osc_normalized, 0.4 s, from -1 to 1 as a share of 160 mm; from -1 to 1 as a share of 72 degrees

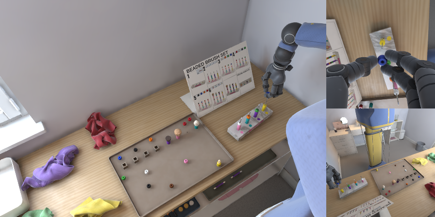R 536 -729 196, 4 0 -100, -93 37 -4, 8, tips 0 -16 176, 15 17 177, -15 11 178. Base. Camera 133 215 1258, 50 -36 -79, -64 -77 -6

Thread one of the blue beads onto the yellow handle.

[-0.006, -0.056, -0.034, 0.000, 0.000, 0.000, 1.00, 0.000, 0.000, 0.000, 0.000, 0.000, 0.000, 0.000, 0.000, 0.000, 0.000, 0.000, 0.000]
